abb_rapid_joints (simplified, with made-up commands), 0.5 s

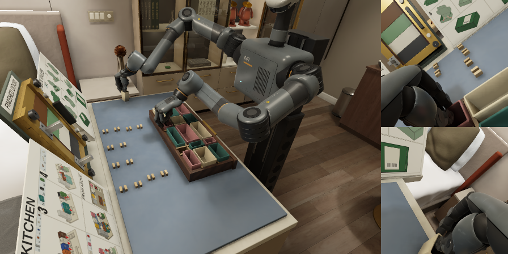R joints 98 81 -124 102 61 -63 116, 605 -464 71, 1 -2 -100, 44 -90 2, 0, tips 17 38 123, 24 55 124, 6 54 125, -13 40 66. L joints 69 29 -80 112 30 -92 99, 521 -82 74, 8 0 -100, -100 -3 -8, 0, tips 17 -38 123, 24 -52 125, 6 -53 124, -14 -43 56. Torso joints 663. Base. Camera 826 704 632, -41 -72 -56, -89 45 7
T_ROB_R: MoveAbsJ [97.7,81.2,-124.0,101.8,61.0,-63.4,115.7], v10, fine, tool0;
T_ROB_R: g_MoveTo 0.0;
T_ROB_R: Set_thumb [16.7,38.2,123.4];
T_ROB_R: Set_index [24.2,55.2,124.4];
T_ROB_R: Set_middle [5.6,53.8,124.6];
T_ROB_R: Set_ring [-13.1,40.2,65.8];
T_ROB_L: MoveAbsJ [69.3,29.4,-79.7,112.0,30.0,-91.6,98.6], v10, fine, tool0;
T_ROB_L: g_MoveTo 0.0;
T_ROB_L: Set_thumb [17.0,-38.0,122.8];
T_ROB_L: Set_index [23.9,-52.0,124.7];
T_ROB_L: Set_middle [5.6,-53.0,124.1];
T_ROB_L: Set_ring [-13.6,-43.1,56.4];
Set_torso [663.3];
Set_base [0.0,0.0,0.0];

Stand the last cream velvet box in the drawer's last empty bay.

T_ROB_R: MoveAbsJ [102.2,85.2,-120.9,103.9,64.4,-68.7,110.1], v150, fine, tool0;
T_ROB_R: Set_thumb [18.7,53.2,117.4];
T_ROB_R: Set_index [23.2,47.3,121.5];
T_ROB_R: Set_middle [5.6,46.2,120.4];
T_ROB_R: Set_ring [-13.2,40.6,61.5];
T_ROB_L: MoveAbsJ [69.3,29.4,-79.7,111.9,30.1,-91.6,98.7], v10, fine, tool0;
T_ROB_L: Set_thumb [18.9,-51.4,117.6];
T_ROB_L: Set_index [23.0,-43.5,121.7];
T_ROB_L: Set_middle [5.6,-48.5,122.2];
T_ROB_L: Set_ring [-13.5,-43.2,56.4];
